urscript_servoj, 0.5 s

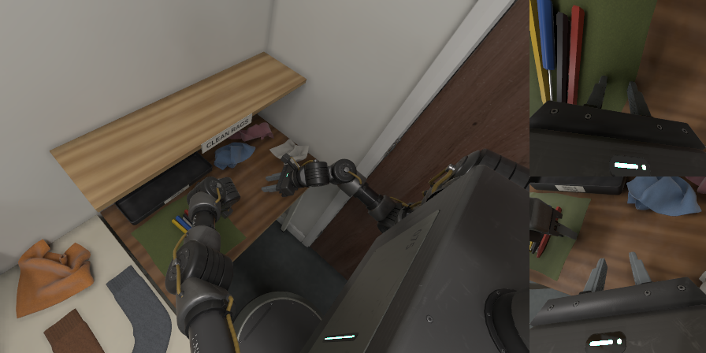R joints -6 21 4 110 -50 -44 36, 482 -274 88, 64 30 -71, 42 -91 0, 40. L joints 50 -17 -65 32 -49 -54 106, 547 -83 15, 21 0 -98, 0 -100 0, 37. Torso joints 865. Camera 224 172 868, 30 -49 -82, -73 -67 13
servoj([-0.0991, 0.3598, 0.0723, 1.9133, -0.8696, -0.7629, 0.6246]) # right
rq_move(162) # right
servoj([0.8641, -0.2941, -1.1280, 0.5659, -0.8574, -0.9341, 1.8434]) # left
rq_move(170) # left
set_torso([0.865])

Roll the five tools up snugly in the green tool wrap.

servoj([0.8623, -0.2903, -1.1265, 0.5750, -0.8618, -0.9386, 1.8476]) # left
rq_move(177) # left
